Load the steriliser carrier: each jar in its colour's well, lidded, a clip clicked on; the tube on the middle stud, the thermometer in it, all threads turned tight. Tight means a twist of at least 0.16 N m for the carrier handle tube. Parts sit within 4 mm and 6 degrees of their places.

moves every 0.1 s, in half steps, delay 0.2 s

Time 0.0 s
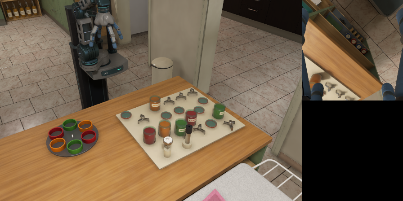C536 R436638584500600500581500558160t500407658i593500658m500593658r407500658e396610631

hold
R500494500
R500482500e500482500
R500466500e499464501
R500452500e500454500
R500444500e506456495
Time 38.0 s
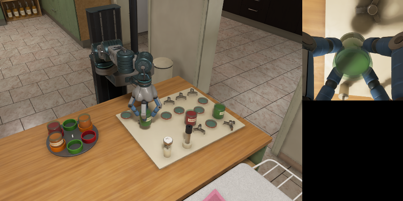C536 R491683476501600499600499493051t500465656i535500657m500535656r465500656e452627527

R388482512503486500500e427478527
R388482512501486501500e428480531
R388482512501488501500e431482534
R391482509500488500500e434480529
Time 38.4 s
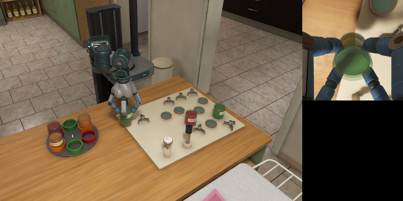C536 R468680478500600500600500503051t500465656i535500657m500535656r465500656e437624532

R391482509500488500500e437482529
R389480510500488500500e438480530
R389482510501486501500e444480525
R389482510501486501500e445484524
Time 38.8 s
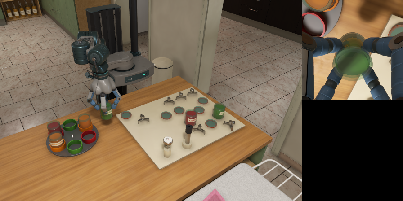C536 R445676480500600499599500512051t500465656i535500657m500535656r465500656e423620538

R392484510500488500500e445486521
R389480510500488500500e448482521
R391486509500488500500
R394496509501488501500
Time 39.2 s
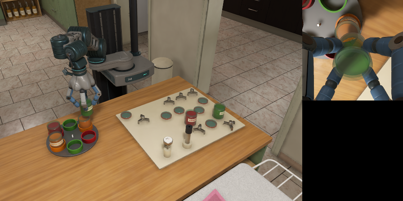C536 R420672482500600500597500523051t500465656i535500657m500535656r465500656e411617543

R412522508500488503500
R445558505499488501500e460562510
R477574502500490500500e473580506
R494564503e486566502
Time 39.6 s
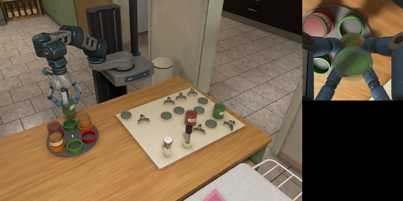C536 R400674484500600500595500532051t500465656i535500657m500535656r465500656e401617545

R503540500
R501518501
R501502501
hold
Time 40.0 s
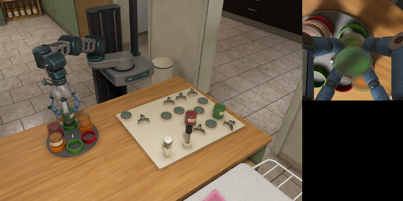C536 R398686484500600500594500535051t500465656i535500657m500535656r465500656e397629546

hold
R500508500
R499518501
R499526501
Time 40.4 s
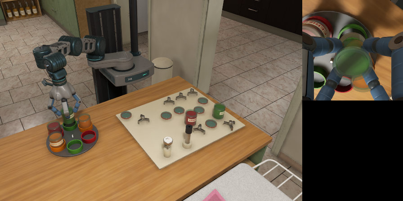C536 R398686484500600500594500535051t500465656i535500657m500535656r465500656e397630546

R499528501e498530507
R500528500
R500524500
R500516500
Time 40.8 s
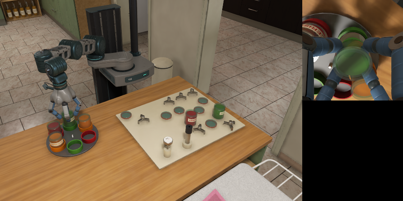C536 R398692484500600500594500534051t500465656i535500657m500535656r465500656e396635546

R500512500t500515494i475500489m500474489r525500489
Rt500505498i491500497m500491497r509500497
Rt500499500i501500500m500501500r499500500
Rt500497500i503500500m500503500r497500500
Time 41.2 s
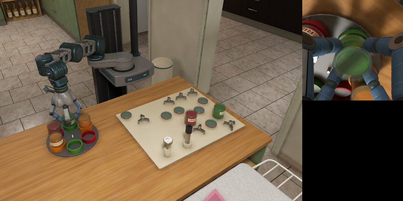C536 R398696484500600500594500535051t500465656i535500657m500535656r465500656e396639546

Rt500496500i504500500m500504500r496500500
hold
Ri503500500m500503500
Rt500498500i503500500r498500500
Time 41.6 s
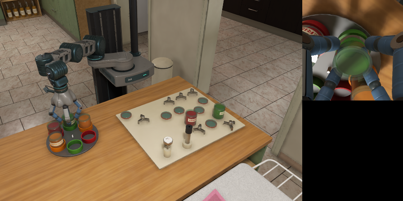C536 R398696484500600500594500535059t500461656i539500657m500539657r461500657e396640546

Rt500498501m500502501r498500501
Rt500498501m500502501r498500501
hold
Rr499500500
Ri501500501
hold
R500492500
R500474500
R500448500t500497500i502500500m500503500r497500500
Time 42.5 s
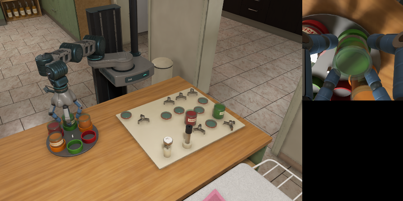C536 R398696484500600500594500535066t500457657i543500658m500543658r457500657e396640546

R500422500
R521422502500502500500
R558444503500508500500
R589470505500512500500
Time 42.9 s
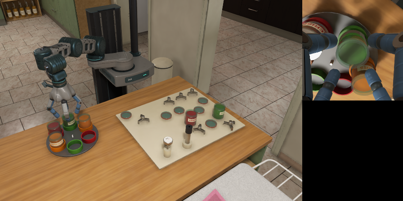C536 R398686484500600500594500534070t500455657i544500658m500544658r455500657e397630547

R605488504500512500500
R610500504500512500500
R612504505500514500500
R613504504501514499500
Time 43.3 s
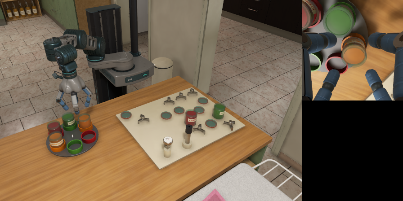C536 R413678485500600500596500528072t500454657i545500658m500545658r454500657e405622548

R613502504501512499500
R612502503500512500500
R612502505500514500500
R612502505500514500500
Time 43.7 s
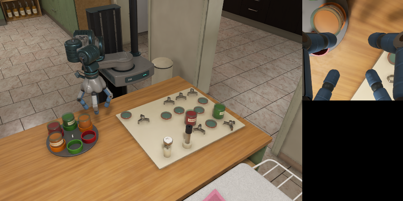C536 R437679486500600500598500518072t500454657i545500658m500545658r454500657e417623547

R610502504500512500500
R612502505499512499500
R612502505499512499500
R612502505500514500500
